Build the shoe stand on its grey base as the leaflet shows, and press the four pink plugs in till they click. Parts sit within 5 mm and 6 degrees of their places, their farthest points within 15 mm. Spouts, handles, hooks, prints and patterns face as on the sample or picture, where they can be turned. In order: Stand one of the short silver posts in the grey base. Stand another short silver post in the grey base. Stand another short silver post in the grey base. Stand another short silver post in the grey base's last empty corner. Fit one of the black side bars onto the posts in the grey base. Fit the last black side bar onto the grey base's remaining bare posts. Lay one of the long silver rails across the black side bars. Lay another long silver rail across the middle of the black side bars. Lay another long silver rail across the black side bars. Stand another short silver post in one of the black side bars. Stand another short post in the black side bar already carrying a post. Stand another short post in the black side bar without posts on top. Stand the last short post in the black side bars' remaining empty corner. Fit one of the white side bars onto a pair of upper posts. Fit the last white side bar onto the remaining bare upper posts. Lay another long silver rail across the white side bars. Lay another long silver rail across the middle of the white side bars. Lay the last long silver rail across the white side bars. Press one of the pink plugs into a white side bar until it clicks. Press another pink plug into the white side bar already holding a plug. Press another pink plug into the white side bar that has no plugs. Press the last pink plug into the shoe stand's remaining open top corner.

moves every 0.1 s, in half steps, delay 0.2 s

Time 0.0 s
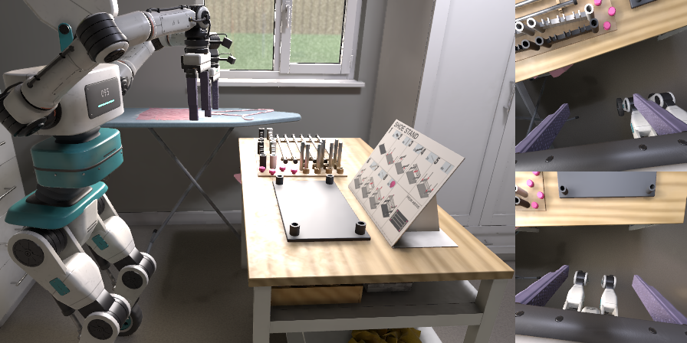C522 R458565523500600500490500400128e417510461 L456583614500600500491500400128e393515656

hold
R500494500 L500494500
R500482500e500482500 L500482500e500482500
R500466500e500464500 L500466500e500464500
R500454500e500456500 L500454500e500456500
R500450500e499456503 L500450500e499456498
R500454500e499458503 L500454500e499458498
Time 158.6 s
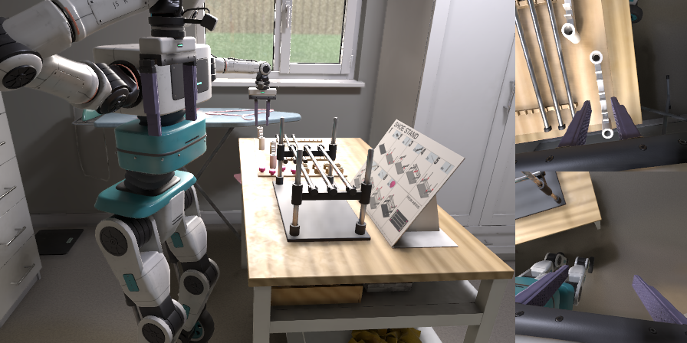C522 R457552439500600500466500406128e406513392 L506615694500600500400500496040e442541656

hold
L500504500
L499526498
L499550498
L497566499e504522498
L500574500
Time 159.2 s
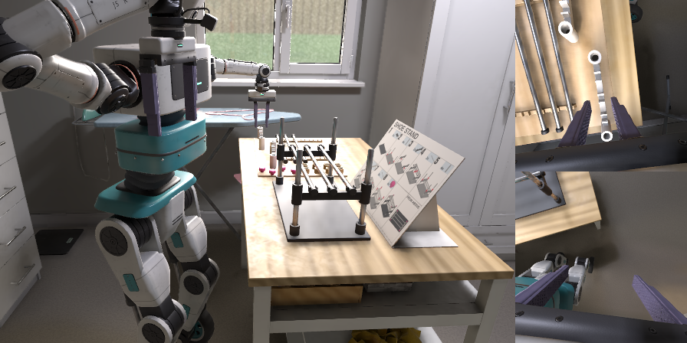C522 R457552439500600500466500406128e406513392 L506621694500600500400500496040e443542656

L500564500
L500544500502500499460
L500522500
L500508500
hold
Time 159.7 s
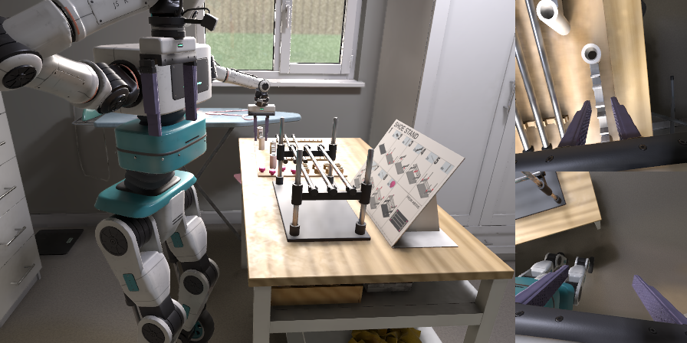C522 R457552439500600500466500406128e406513392 L506635694500600500400500496040e445546656

hold
hold
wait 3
L500470500
L500442496
L505424476500496500500
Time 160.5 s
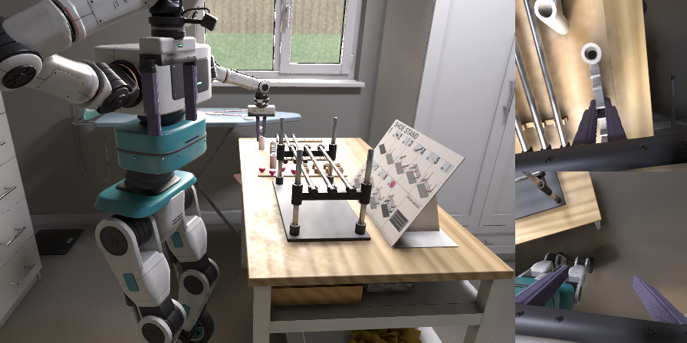C522 R457552439500600500466500406128e406513392 L506635694500600500400500496015e444545656

L511416452498490501500e475484497
L513420432498486501500
L516430418498482501500
L519442408498480501500
L520450406498480501500
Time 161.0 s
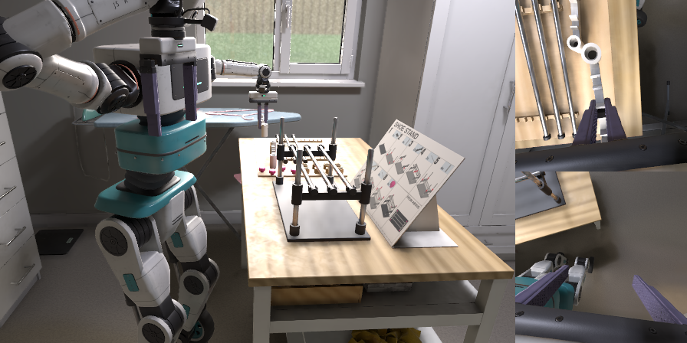C522 R457552439500600500466500406128e406513392 L508613682501600501401501488015e437540655

L521454403498480501500e507500501
L521458398498480501500e514506503
L522462396498480501500
L522462396498478501500
L523462398498478501500
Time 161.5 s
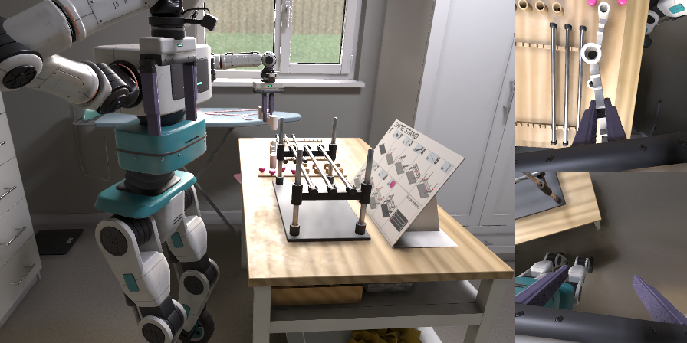C522 R457552439500600500466500406128e406513392 L514600655500600501405501469015e440539655

L523462398497480499500
L521462398497480499500e560502504
L521462398498478501500
L524462400498478501500
L521462398498478501500
